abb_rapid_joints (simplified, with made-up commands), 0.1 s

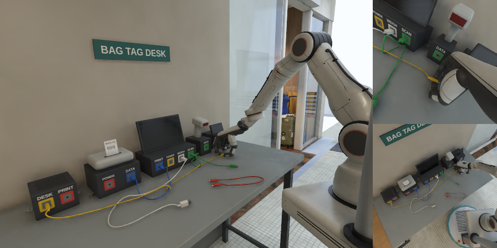R joints -4 32 106 -100 -36 101, 656 179 848, -9 20 -98, 81 58 5, 3, tips 24 50 154, 25 85 157, 9 62 105, -14 57 94, -31 56 84. Torso joints 499. Base. Camera -337 626 1268, 95 -23 -20, -25 -97 -5
MoveAbsJ [-3.7,31.6,106.3,-100.1,-35.5,101.2], v10, fine, tool0;
g_MoveTo 2.7;
Set_thumb [23.8,49.6,154.4];
Set_index [25.2,85.2,156.7];
Set_middle [9.3,62.0,105.4];
Set_ring [-13.9,57.0,94.0];
Set_little [-30.6,55.8,84.2];
Set_torso [499.0];
Set_base [0.0,0.0,0.0];

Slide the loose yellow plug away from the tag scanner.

MoveAbsJ [-4.2,31.9,104.9,-106.8,-35.3,108.0], v300, fine, tool0;
g_MoveTo 0.0;
Set_thumb [24.8,53.6,154.4];
Set_index [25.1,86.9,156.4];
Set_middle [9.2,62.1,105.6];
Set_ring [-13.9,57.1,94.2];
Set_little [-30.0,55.8,83.7];
Set_base [-0.1,-0.1,0.0];
